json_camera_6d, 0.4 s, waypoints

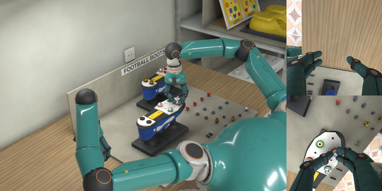R 146 23 1749, 10 86 50, 98 1 -21, 7, tips 0 -12 145, 12 14 147, -12 11 146. L -172 213 1441, 6 86 51, -81 -25 52, 62, tips 0 40 145, 12 -39 146, -12 -39 147. Base. Camera 1076, -5 -86 -50
{"right": {"position": [0.146, 0.023, 1.749], "rotation": [0.180, -0.510, 0.841, 0.979, 0.006, -0.206], "gripper": 0.007, "thumb": [0.000, -0.012, 0.145], "index": [0.012, 0.014, 0.147], "middle": [-0.012, 0.011, 0.146]}, "left": {"position": [-0.172, 0.213, 1.441], "rotation": [-0.578, 0.446, -0.684, -0.814, -0.254, 0.522], "gripper": 0.062, "thumb": [0.000, 0.040, 0.145], "index": [0.012, -0.039, 0.146], "middle": [-0.012, -0.039, 0.147]}, "base": [0.000, 0.000, 0.000]}

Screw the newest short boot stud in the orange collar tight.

{"right": {"position": [0.145, 0.022, 1.749], "rotation": [0.723, -0.387, 0.573, 0.685, 0.291, -0.668], "gripper": 0.000, "thumb": [0.000, 0.007, 0.135], "index": [0.012, -0.005, 0.139], "middle": [-0.012, -0.003, 0.140]}, "left": {"position": [-0.172, 0.214, 1.441], "rotation": [-0.577, 0.446, -0.684, -0.814, -0.254, 0.522], "gripper": 0.063, "thumb": [0.000, 0.041, 0.145], "index": [0.012, -0.039, 0.146], "middle": [-0.012, -0.039, 0.147]}, "base": [0.000, 0.000, 0.000]}
